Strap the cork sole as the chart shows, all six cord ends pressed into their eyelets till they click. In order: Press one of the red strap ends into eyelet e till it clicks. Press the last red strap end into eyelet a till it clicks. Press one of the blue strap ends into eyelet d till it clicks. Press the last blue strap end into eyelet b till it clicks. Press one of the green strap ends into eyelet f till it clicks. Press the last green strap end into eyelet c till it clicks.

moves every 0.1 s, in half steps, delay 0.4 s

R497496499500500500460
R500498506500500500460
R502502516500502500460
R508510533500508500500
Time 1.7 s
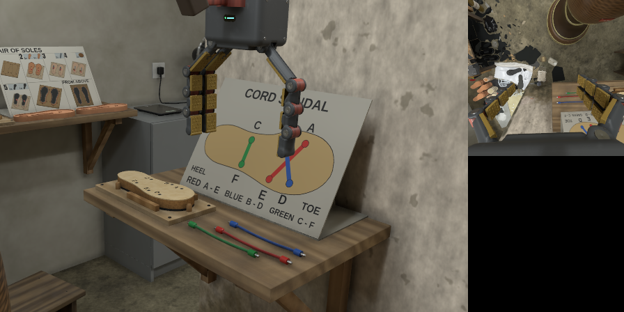C515 R501535398499600500430500571132e412411390

R517518551502516499500
R521530569501534497460
R524542583501556497460
R521552586501572497460
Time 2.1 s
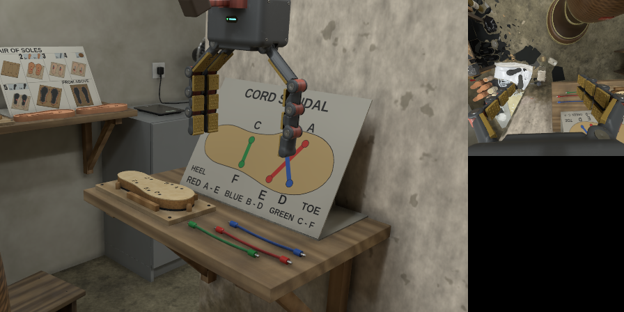C515 R502535400499600500430500572131e413411390

R522556583502580495460
R519558576502586495460
R519560570502588495460
R520564565502588495460
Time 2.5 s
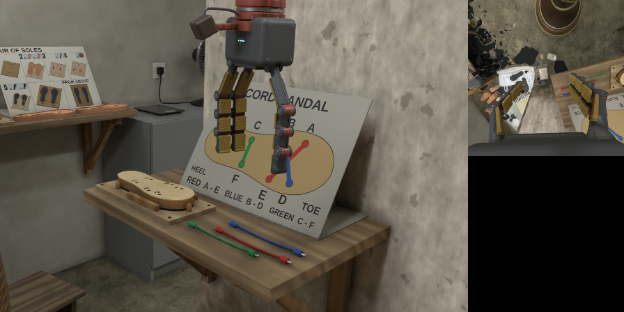C515 R507543414500600500454500589101e420414395

R523568564502586495462
R523574564500582496500
R525582563500576496500
R523584558500560496500
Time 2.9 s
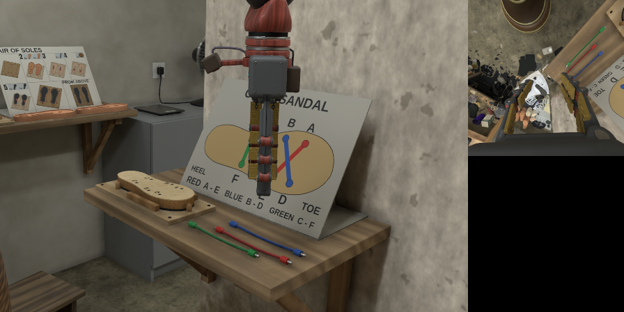C515 R512555429502600498512501599064e430420403

R520580550501540497500
R515570535501522497500
R508558523
R502542512
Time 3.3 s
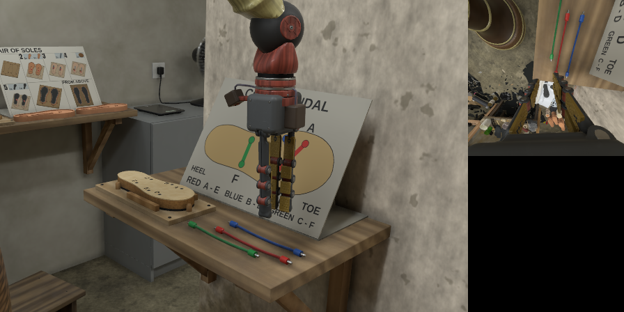C515 R517572442503600496562501578030e442430413

R500526504
R501510502
R500502500502500499500
hold
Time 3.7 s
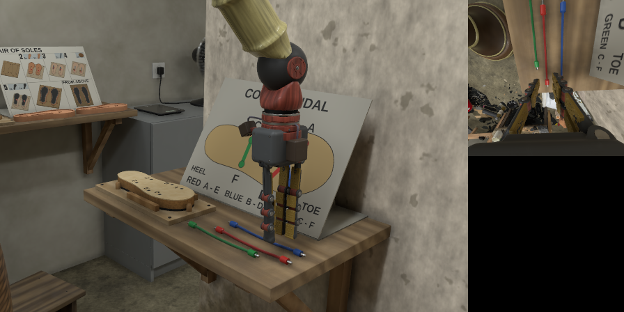C515 R520586449503600495572501569030e450440420

hold
hold
hold
hold
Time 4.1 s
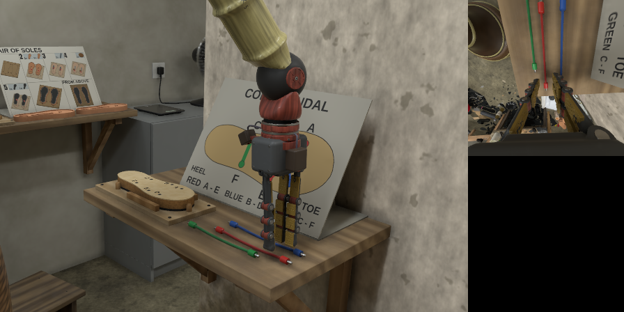C515 R521589449503600496572500569030e452443421

R496494500
R496492500
hold
R497496499
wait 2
R497498499500500500492
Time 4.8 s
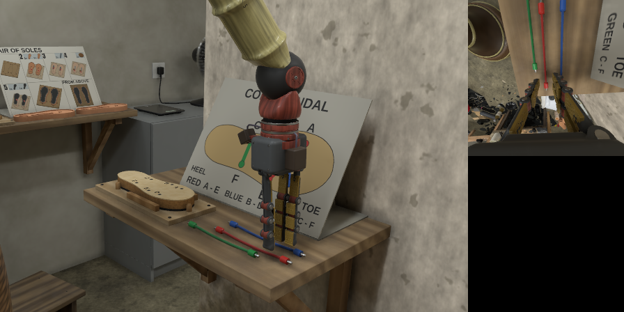C515 R520588449504600496572500569030e452442421

R497502499
R499506498
R500508500
R500508500
R497508499
R497508499500498500500
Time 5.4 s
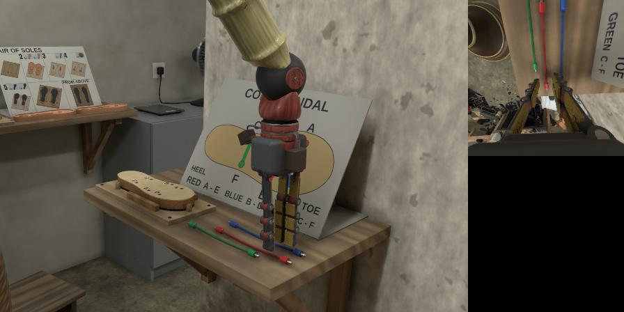C515 R520589449503600496572500569028e452442421

R497508499
R497508499
R497508499
R497506499
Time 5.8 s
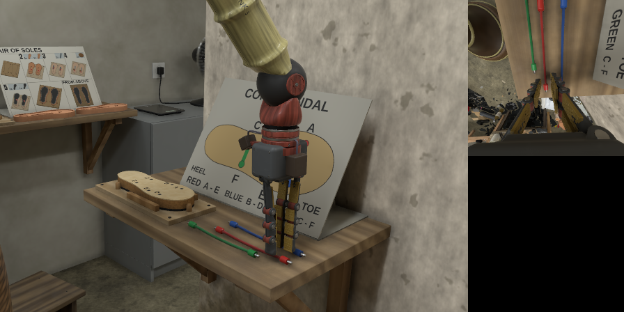C515 R521591449503600496572500569022e453444421

R498504501
R497502499
R497502499
R497502499
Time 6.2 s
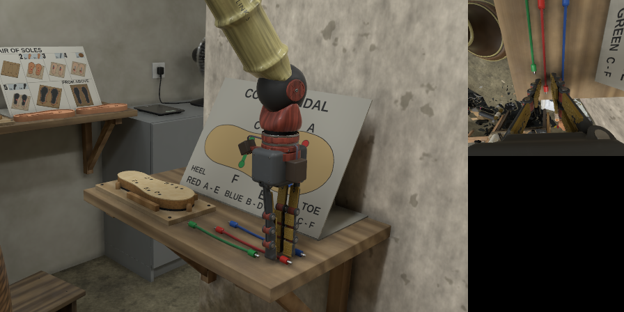C515 R521593449503600496572500570022e454445422

R497496499
hold
hold
hold
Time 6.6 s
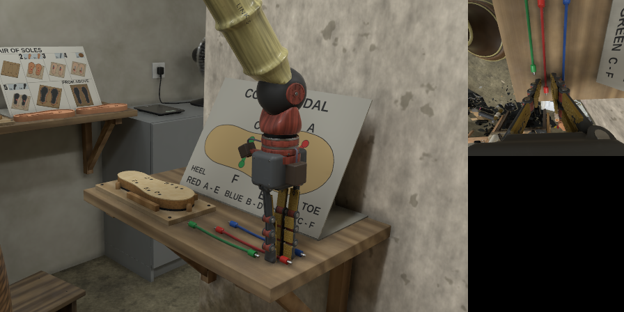C515 R521595449503600496572500570022e455446422

R498496501
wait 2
R496496501
R496496501499500498478
hold
R498498501
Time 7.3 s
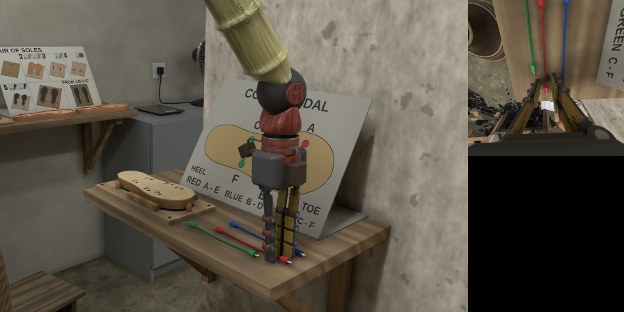C515 R521594449503600496572500570022e455446422

hold
hold
R497490499
R496480500
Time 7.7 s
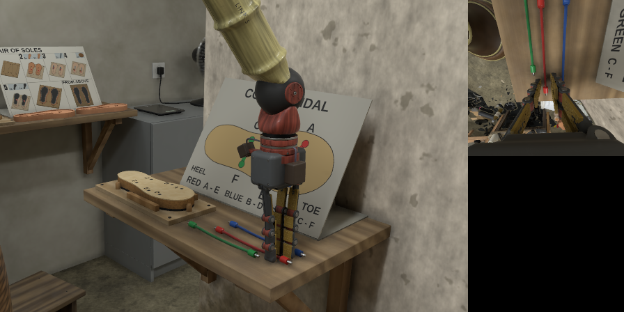C515 R521594449504600496572500570021e454446422

R491462503503500501500
R484444510503500503500
R473428520510502509500
R457420535519502517500
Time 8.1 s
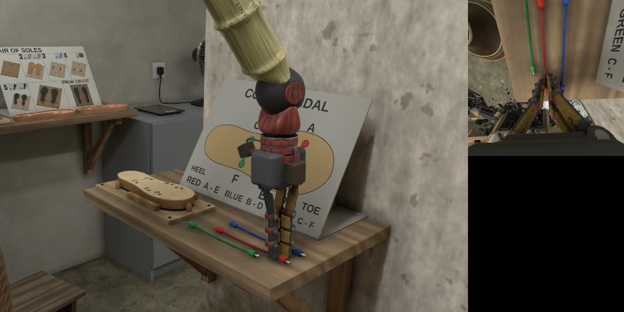C515 R521594449504600496572500570005e454446422

R446428543527502522500
R440444545534502528500
R442460545537502531500
R447468543540502532500
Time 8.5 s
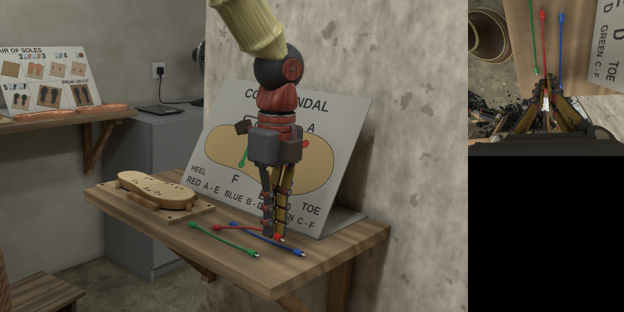C515 R517583452500600500572499569005e450440420

R451474539541502530500
R452480537541504530500
R451484535541502530500
R451488535541502530500
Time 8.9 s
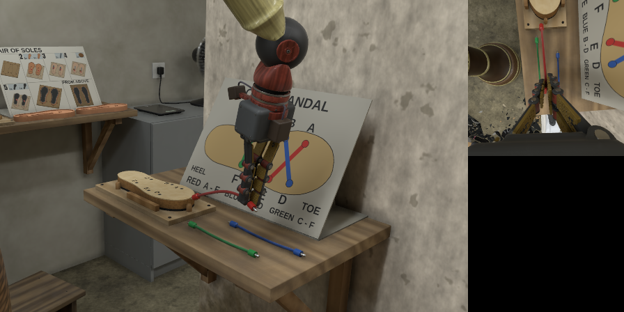C515 R506573462483596522573497568005e446434416

R453490534541500530500
R453494534541500530500
R453496534543500529500
R453496534542502527500
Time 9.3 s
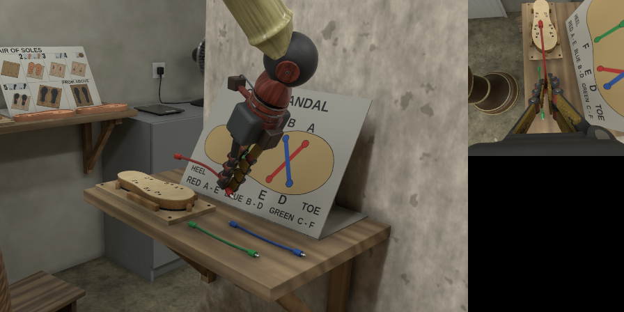C515 R497569469466582547575493565005e449437412

R449498536542500527500
R446498539542500527500
R441504543539498526500
R438504546539500524500
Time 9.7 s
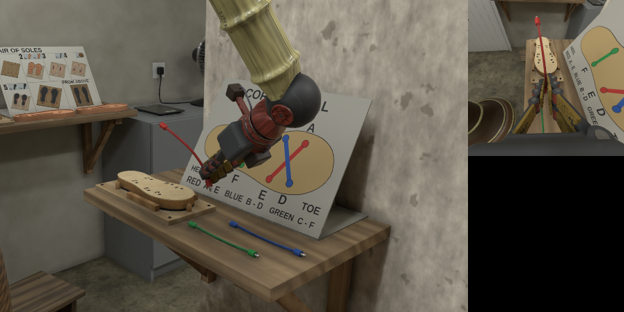C515 R488568477453558567577490563005e456444411

R430508553536498523500
R425510557533500520500
R422514561523498515500
R427518557514500508500
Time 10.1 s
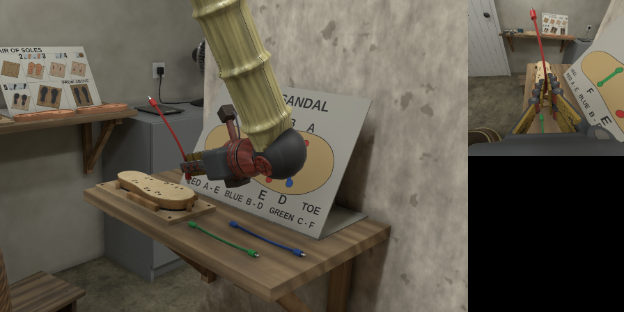C515 R478568485445529578579487560005e463456413

R438524546
R454528532
R473526519
R486522507
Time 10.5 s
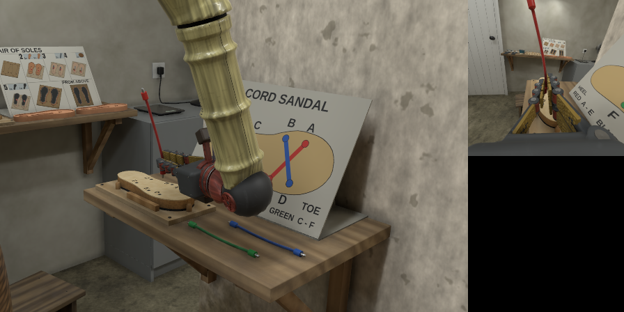C515 R464571497442507581580485559005e466468423

R494512502
hold
hold
hold
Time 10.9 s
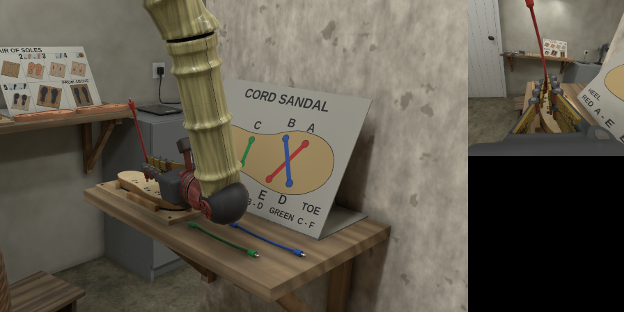C515 R456576503442505581580484558005e464473430

hold
hold
hold
hold
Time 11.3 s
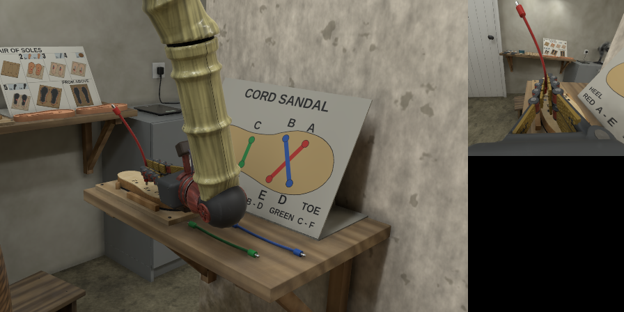C515 R456578503442506581580484558005e464474431

hold
hold
hold
hold
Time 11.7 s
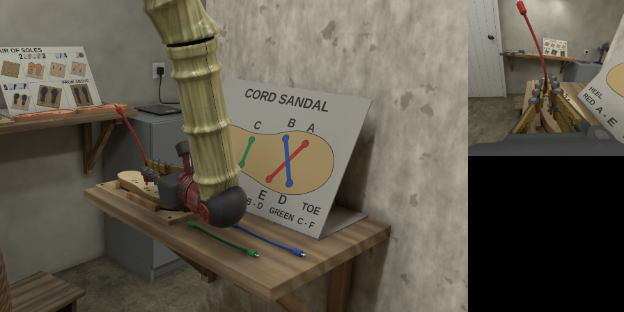C515 R456578503442506581580485558005e464474431

hold
hold
hold
hold
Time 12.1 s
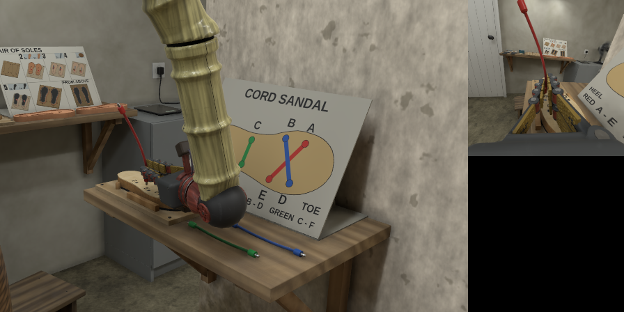C515 R456578503442506581580485558005e464474431

hold
hold
hold
hold
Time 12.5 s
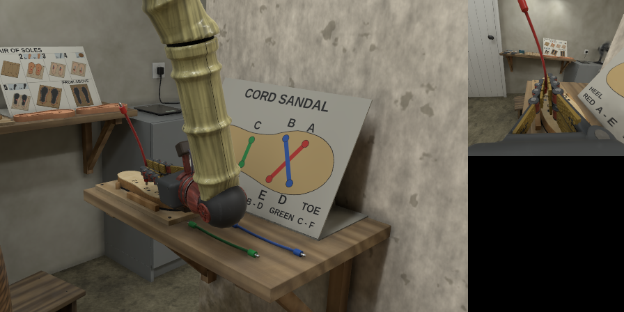C515 R456578503442506581580485558005e464474431

hold
hold
hold
hold
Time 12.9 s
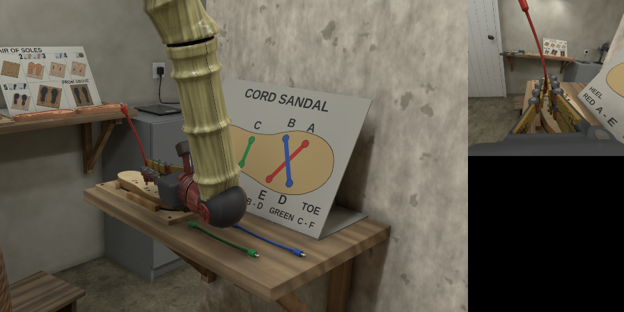C515 R456578503442506581580485558005e464474431

R500500500
R503502501
R503504503
R503506503
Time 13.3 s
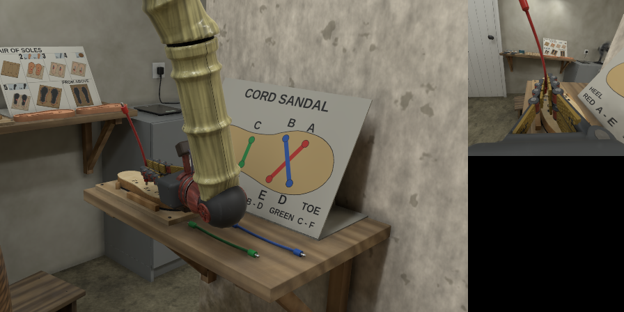C515 R456578503442506581580485558005e464474431

R501506502
R497506499
R497504499
R497506499
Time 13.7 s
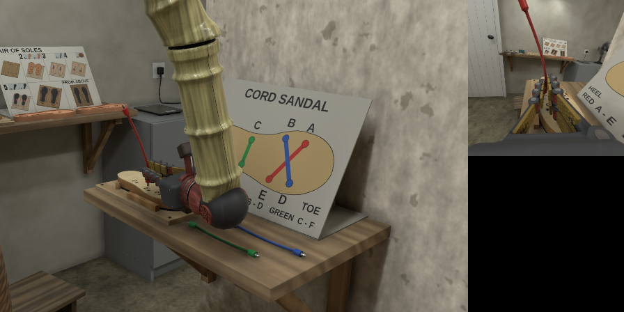C515 R457579504442506581580484558005e465475431

R499506498
R499508498
R497510497
R497512497
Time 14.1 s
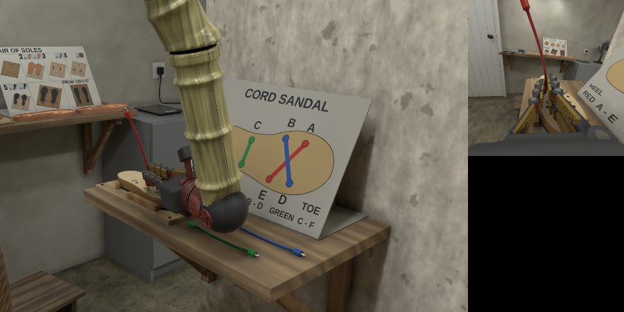C515 R457580504442506581580485558005e465477432

R497514497
R497516499
R497518499
hold
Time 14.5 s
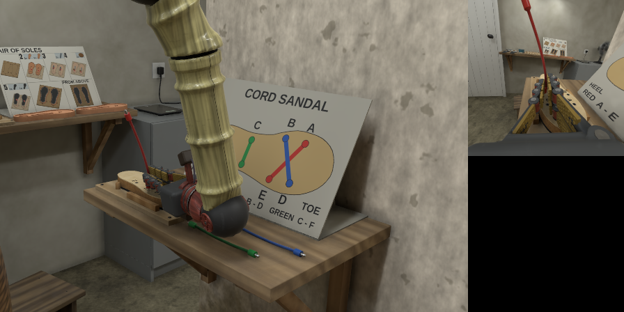C515 R457582504442505581580484558005e466479432

hold
hold
R497502499497500499500
R497498499500500500510
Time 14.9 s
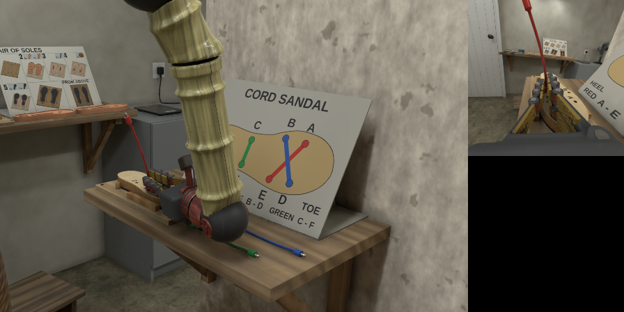C515 R457584504442504581580484558005e467481432

R495496498499500498508
R492496496
hold
R494496496
R503492490
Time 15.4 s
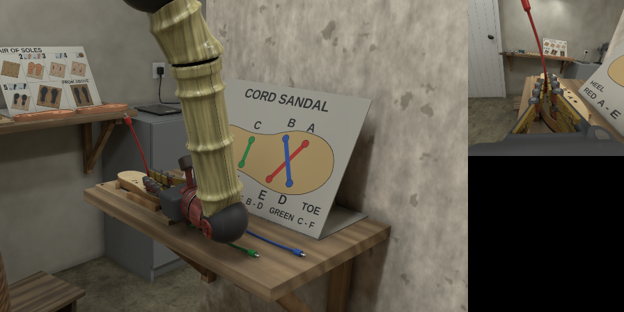C515 R457584504442503581580484558005e467482432

R509486484501500497500
R513474476512500487500
R511462472524502472500
R506458475538502452500
